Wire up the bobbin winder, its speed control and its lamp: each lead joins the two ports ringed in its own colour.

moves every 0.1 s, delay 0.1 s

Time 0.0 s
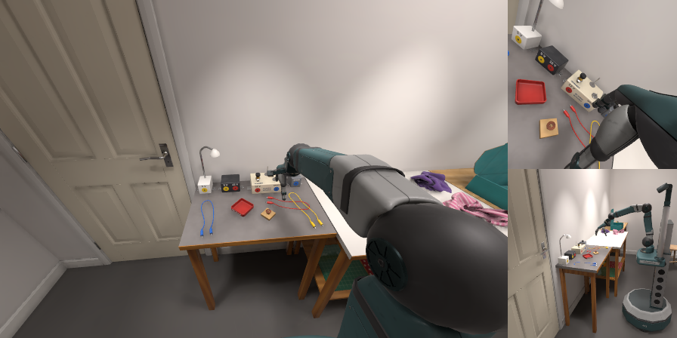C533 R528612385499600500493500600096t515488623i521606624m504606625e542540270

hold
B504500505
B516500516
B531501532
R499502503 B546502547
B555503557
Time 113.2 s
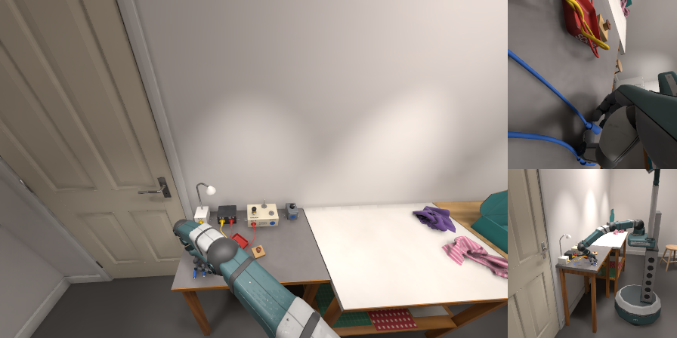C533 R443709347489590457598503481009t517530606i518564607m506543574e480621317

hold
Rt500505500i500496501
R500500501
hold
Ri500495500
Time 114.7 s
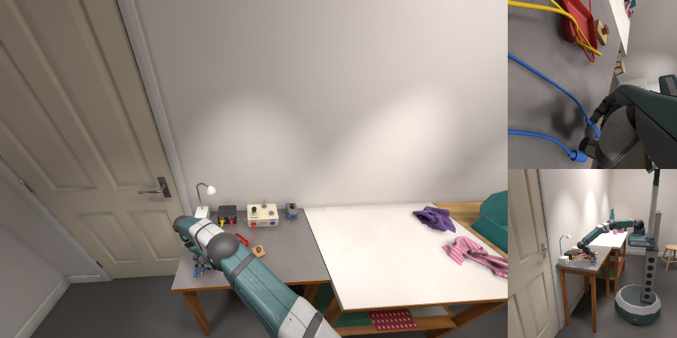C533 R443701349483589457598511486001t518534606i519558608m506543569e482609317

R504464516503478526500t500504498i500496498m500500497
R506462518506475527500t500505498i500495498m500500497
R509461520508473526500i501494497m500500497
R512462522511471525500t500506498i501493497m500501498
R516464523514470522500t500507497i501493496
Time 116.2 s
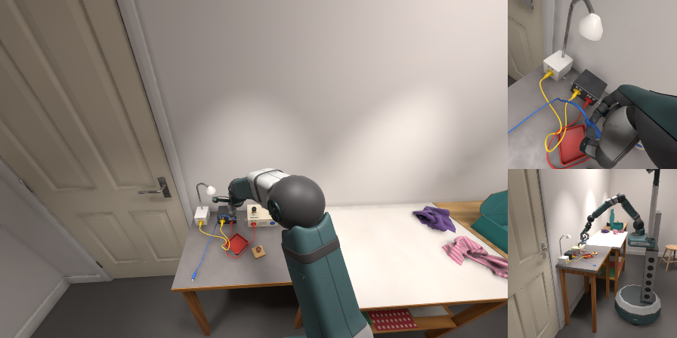C533 R478660387494595470483529594001t518535606i519558608m506545563e522557307

R549510525506464484500
R548516522505464484500
R548521519505464483500
R546526516505463484500
R544532513504463484500
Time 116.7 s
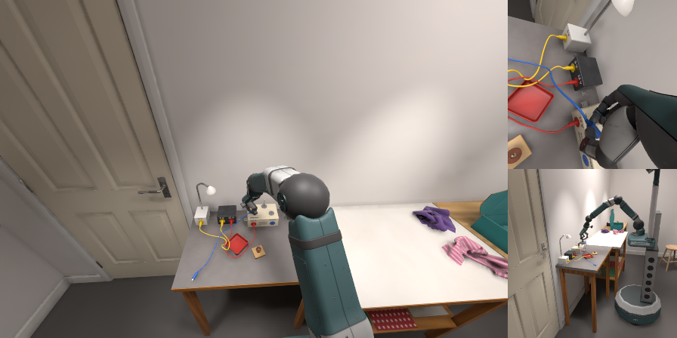C533 R504667399535593490437532571001t517535606i519558608m506545563e527562316

R540537509504463484500
R536540506504464484500
R531541502503465485500t501507497i501492495
R526542499503467486500t501506498i501493496
R520540497502472488500t501507497i501492495
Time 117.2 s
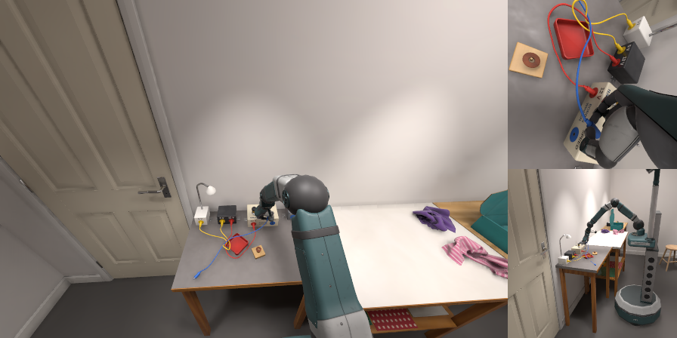C533 R523686404555580526416549524001t518535606i518558608m506545563e531570324

R515537495502479491500t500504499i501494497
R511531495501489495500t500503499i501496498
R508525495
R504515498
Rm500500501
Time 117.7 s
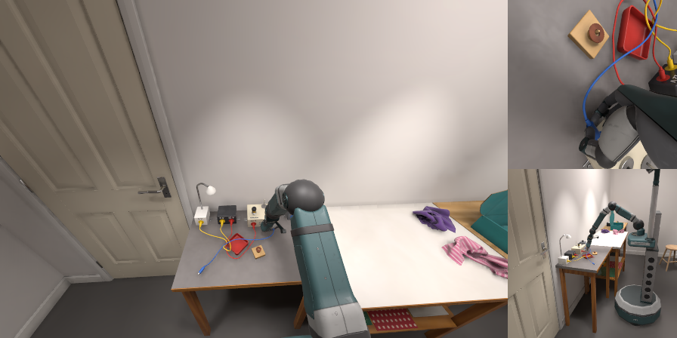C533 R529702403554573541419558504002t518535607i519558608m506545563e532577330

hold
hold
R499499503499497499500
R498499507497494497500
R498500508498495498500
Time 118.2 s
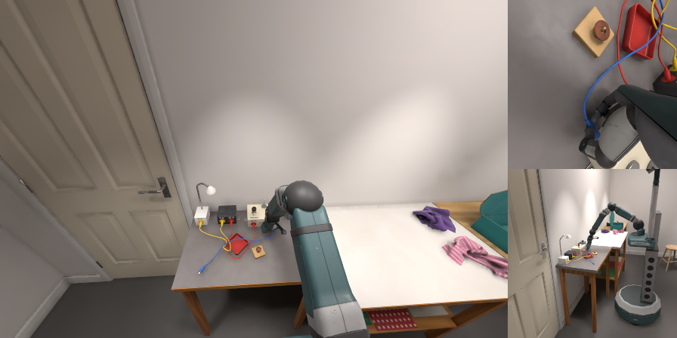C533 R529703404554573542420559500002t518535607i519558608m506545564e531578330

R499500507
R500500506
R500500505
R500500503
hold
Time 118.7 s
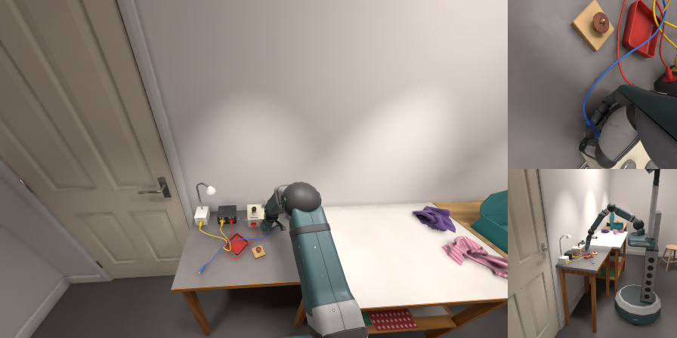C533 R528703407554573542420560499002t518535607i519558608m506545564e531580331

Ri501495497
Rt500505498i501494496
Rt500507497i501492495
R500499502t501513493i502487491
R501499503t502520488i504481486
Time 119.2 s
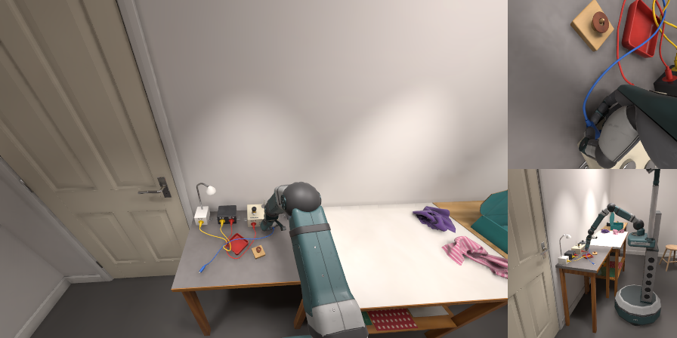C533 R528703407554573543420560499002t518535606i519558608m506545564e531580331

R501499504t503523486i505479484
R500500504i502479484
R500499506500500500500m500500499
R500498507i505478483
R500497507
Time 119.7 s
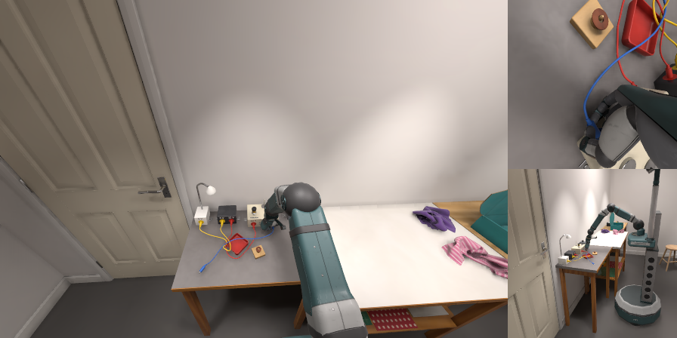C533 R528703409554573542420560498000t518536606i519558608m506545563e531581332

R500498507
R500498506
hold
hold
R500498506
R500498507
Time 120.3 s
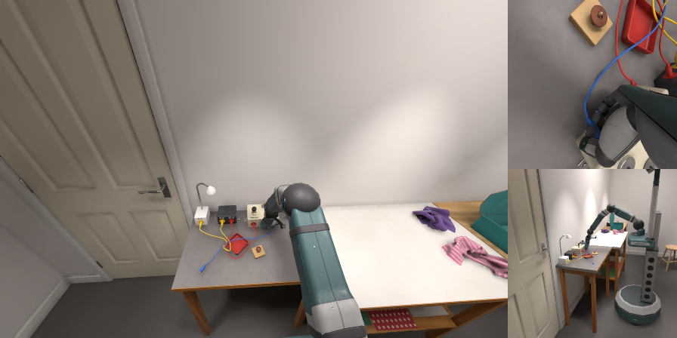C533 R529703409554573542420560498000t519536606i519558608m506545563e531581333

R500497508
R500497509
R500498507t502521485i505478484
R500498504
R500499501
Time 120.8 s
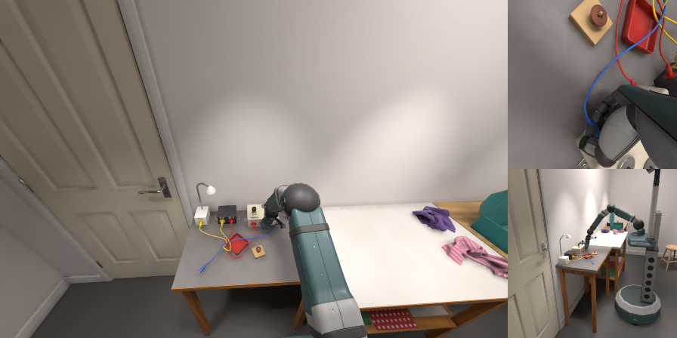C533 R529703410554573542420560498000t519536606i519558608m506545563e531581333

R500499499
R500499498
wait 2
R500499500t502516490i504483489
Rt500506497i501493497
R500500501t500499500i500501500
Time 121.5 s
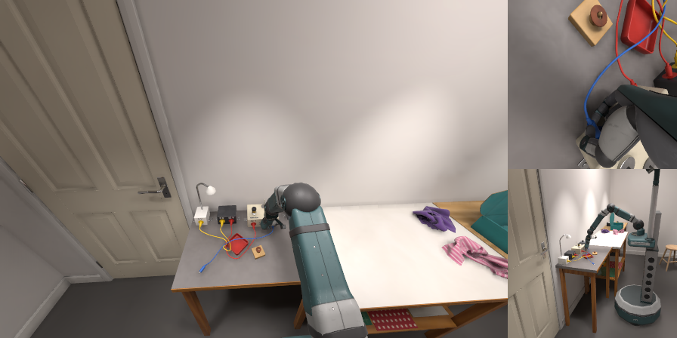C533 R528703409554573542420560498000t518537606i518558609m506545563e531581332

R500499500t500497500i500503500
R499498499t500495500i499505500
R497496497500499500500t499493501i499507499m500499505
R494492491500498500500t499495501i499505499m500499506
R491489485i500502499m500500506
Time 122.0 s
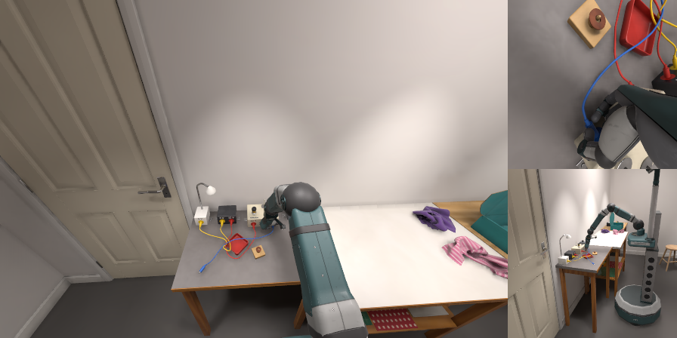C533 R527701407553573543420560498010t518529607i517565608m506544566e531579331

R486486479501503502500m500500506
R479485475501508505500i500499500m500500505
R468486471502514508500m500499504
R458488468502517511500
R451490466502519514500m500500501
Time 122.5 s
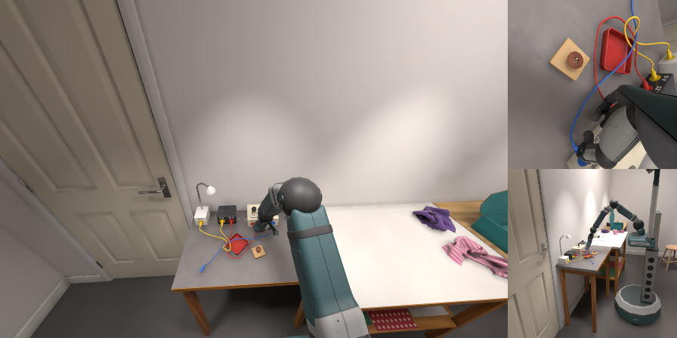C533 R514694394552577537415551513010t517529607i517565608m506543573e526568322

R447493466502520515500m500500501
R444495466501520516500
R443497467499519517500
R443498467498519518500
R443500468498518518500
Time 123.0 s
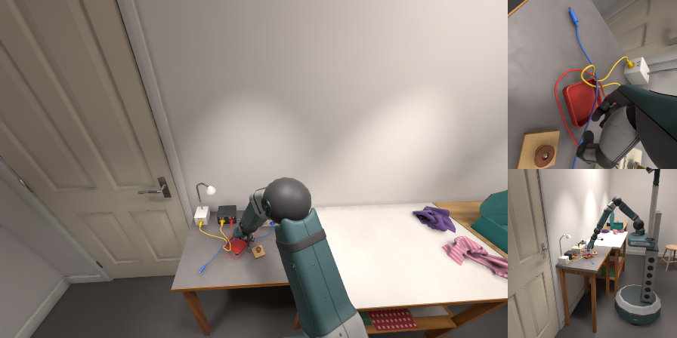C533 R486692376537590521414526544010t517529607i517565608m506543574e516563312

R443502468497518519500
R443504468495518519500
R444506470494517519500
R447508472494516519500
R454511475494514517500
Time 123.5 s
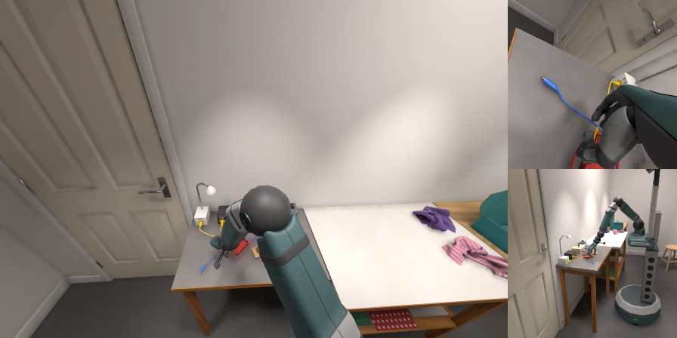C533 R458695360510599505426504567010t517529607i517565608m506543574e504565307

R461513478494511514500
R471515484496506509500
R480516489498501504500
R489512494
hold
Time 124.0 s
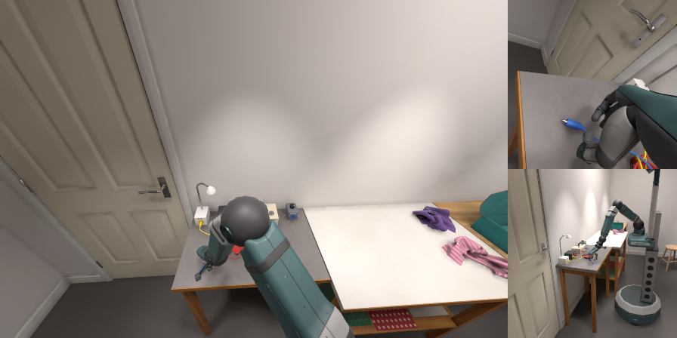C533 R444702353497600499433499574010t517529607i517565608m506543574e496571307

hold
R500499499
R500501499
R497507500
R494513500500499500500
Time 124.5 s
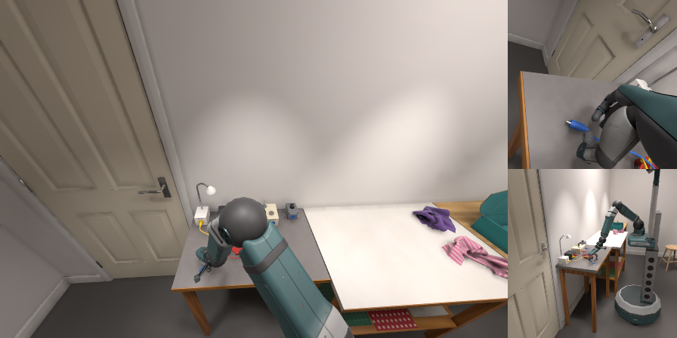C533 R443703353496600499433499574010t517529607i517565608m506543574e495572307

R494514499
R498511499
R500509500
R500509500
R500506500
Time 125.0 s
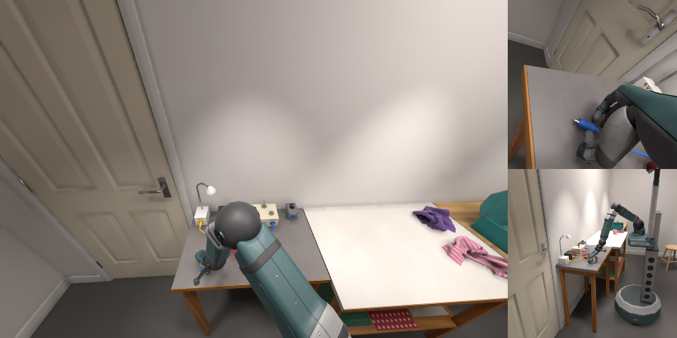C533 R442709353497600499432499573010t517529607i517565608m506543574e492577309

hold
Rt500501500
hold
Rt500505500i500495500
Ri501495500
Ri501495500
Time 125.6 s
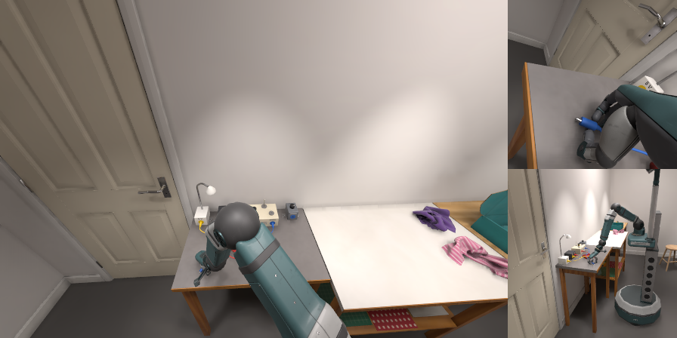C533 R442710353497600499432499573005t517532607i518562608m506543574e492577309

Ri501495500
Ri500495500
Rt500499499i500498499
R500499500t501502497i501496497m500500498
R500496500t501506496i501494496m500500497
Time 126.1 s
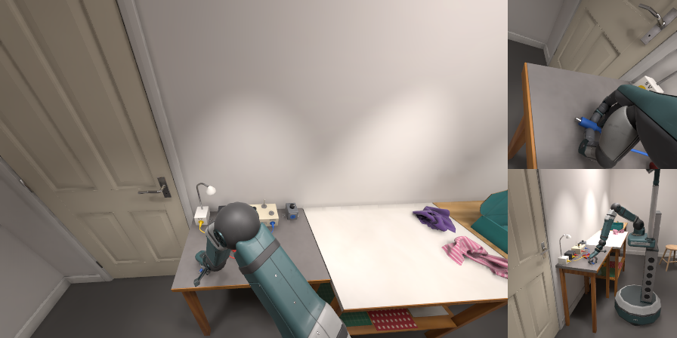C533 R442710353497600499432499573003t518532606i518558608m506543574e492577309

R500491500t501507496i501494496m500500497
R502483501t500508497i501492497m500500497
R504474503500501500500m500500497
R507465507500502500500m500500497
R511458510500503500500m500500497
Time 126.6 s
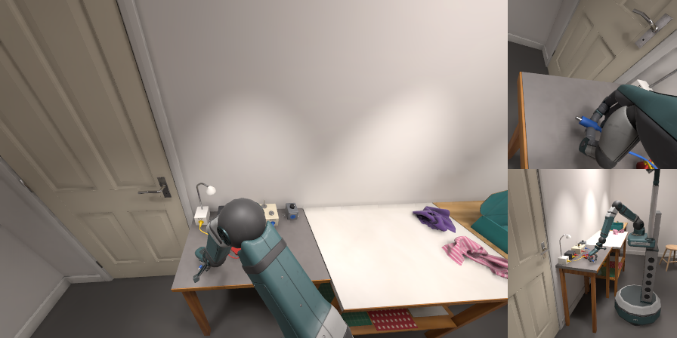C533 R443699354496600499433498574001t518534606i518557608m507543569e497570306

R516450515500505500500m500500497
R521445519500506500500
R526444522500507500500m500500497
R530444525500508500500
R534446527498511500500
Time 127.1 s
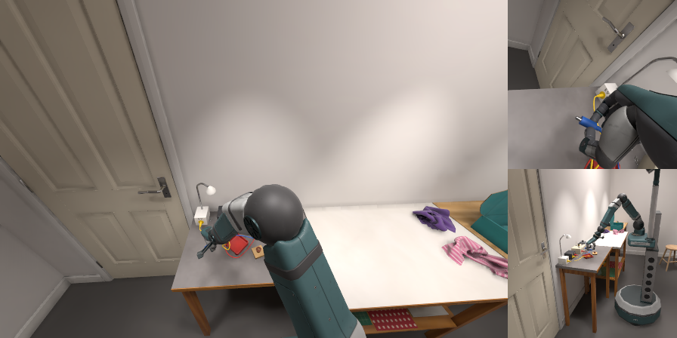C533 R454672364496600499442498581001t518534606i518557608m507544565e513554297

R537449528496514501500i502492496m500501498
R540454529492519502500
R542459530489523503500
R545464530488525504500
R548469529489526504500
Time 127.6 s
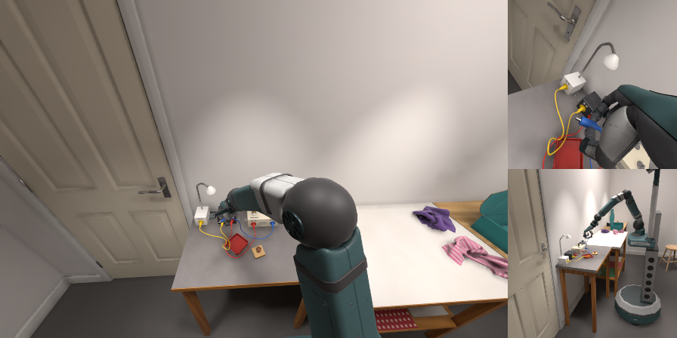C533 R474649377489599487473509596001t518534606i520557608m507545563e526547292

R551474528490526504500
R553479527490526504500
R555485525490527504500
R556490523491527504500
R558495520491527504500
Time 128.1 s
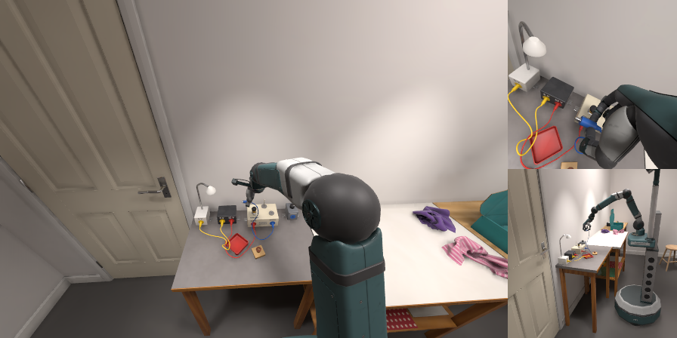C533 R499638390473594479518526595001t518534606i520557608m507545563e533547294

R559500518492527504500
R559506516492527504500
R559511514492527504500
R559516512492527504500
R558521510492527504500
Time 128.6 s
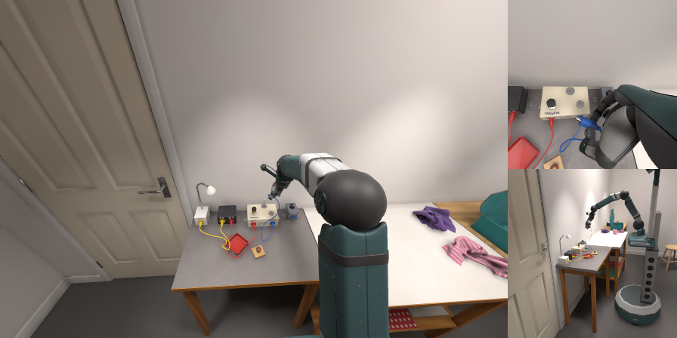C533 R527641398456588483556542571001t518534606i520557608m507545563e541550302

R556529509492527504500
R554536508492527504500
R548546507492526504500
R541554507492525504500
R531561508492524504500
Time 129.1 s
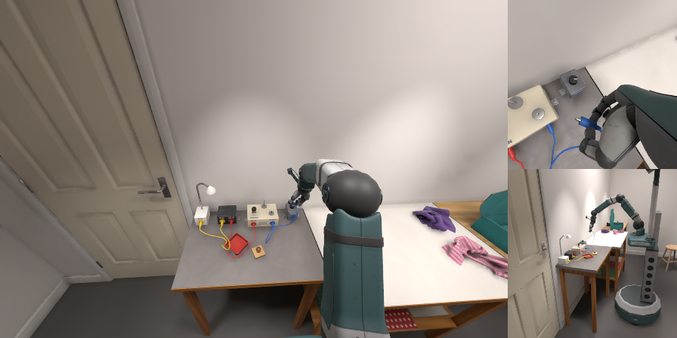C533 R551661403444583494577555531001t518534606i520557608m507545563e550561316

R523564508492523503500
R514563508493520503500
R508560510493517502500t502507497i501492495
R504553512495512501500
R502545513497508501500
